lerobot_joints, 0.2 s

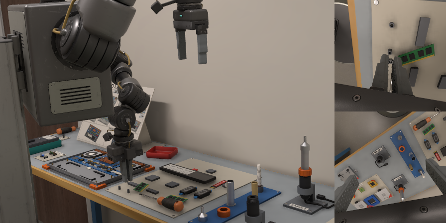R joints 152 12 -126 129 -38 37 -156, 369 -114 1291, 0 0 -100, 0 100 0, 110. L joints 63 40 -114 127 -66 -41 92, 281 260 858, 1 0 -100, 98 18 1, 8. Torso joints 880. Base. Camera -190 -1300 1457, 37 90 -23, 92 -39 -6
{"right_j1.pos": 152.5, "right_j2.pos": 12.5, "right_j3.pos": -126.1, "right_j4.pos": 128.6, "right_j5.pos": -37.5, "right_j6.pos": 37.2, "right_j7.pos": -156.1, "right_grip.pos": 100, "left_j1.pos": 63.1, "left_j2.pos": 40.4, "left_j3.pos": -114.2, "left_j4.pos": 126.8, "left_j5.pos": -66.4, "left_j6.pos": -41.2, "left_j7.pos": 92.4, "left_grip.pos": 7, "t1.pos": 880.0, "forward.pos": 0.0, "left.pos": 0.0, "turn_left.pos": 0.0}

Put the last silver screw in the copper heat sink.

{"right_j1.pos": 152.5, "right_j2.pos": 12.4, "right_j3.pos": -126.0, "right_j4.pos": 128.5, "right_j5.pos": -37.5, "right_j6.pos": 37.2, "right_j7.pos": -156.0, "right_grip.pos": 100, "left_j1.pos": 62.9, "left_j2.pos": 43.0, "left_j3.pos": -113.8, "left_j4.pos": 126.6, "left_j5.pos": -65.0, "left_j6.pos": -40.9, "left_j7.pos": 89.0, "left_grip.pos": 6, "t1.pos": 880.0, "forward.pos": 0.0, "left.pos": 0.0, "turn_left.pos": 0.0}
